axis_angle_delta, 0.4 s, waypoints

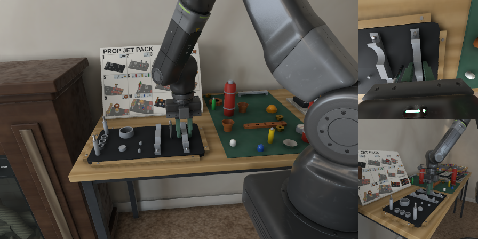R 443 227 828, 0 0 -100, -7 -100 0, 25. Camera -235 312 1229, 89 -9 -45, -13 -99 -4

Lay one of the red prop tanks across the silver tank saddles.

position: 0.4 -0.6 2.5; rotation: 0.42 -0.89 0.19 0.3; gripper: 3.2
